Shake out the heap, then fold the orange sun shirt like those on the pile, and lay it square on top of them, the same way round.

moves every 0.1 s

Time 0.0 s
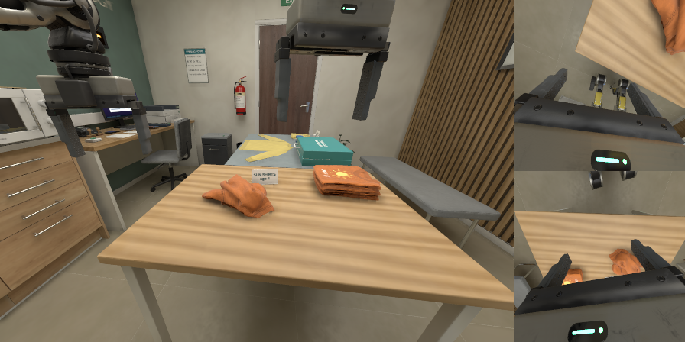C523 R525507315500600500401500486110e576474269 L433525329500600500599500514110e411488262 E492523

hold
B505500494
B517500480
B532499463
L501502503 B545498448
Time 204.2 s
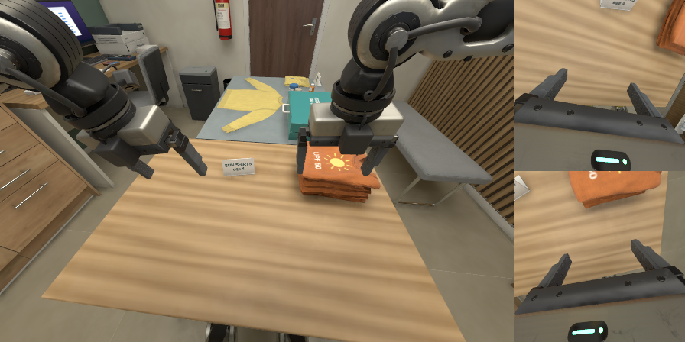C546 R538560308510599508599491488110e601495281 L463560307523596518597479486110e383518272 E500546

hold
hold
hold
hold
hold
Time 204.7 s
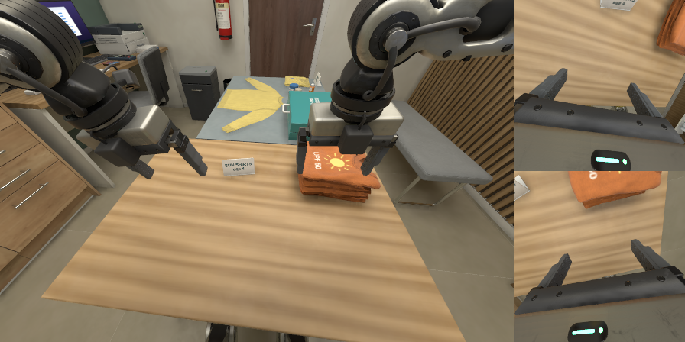C546 R538560308510599508599491488110e601495281 L463560307523596518597479486110e384518272 E500546

hold
hold
hold
hold
hold
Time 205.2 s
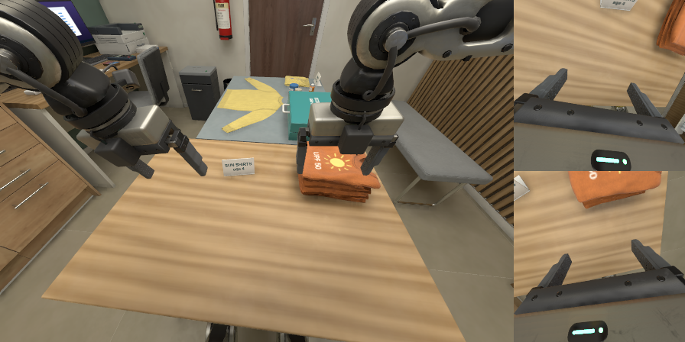C546 R538560308510599508599491488110e601495281 L463560307523596518597479486110e384518272 E500546

done
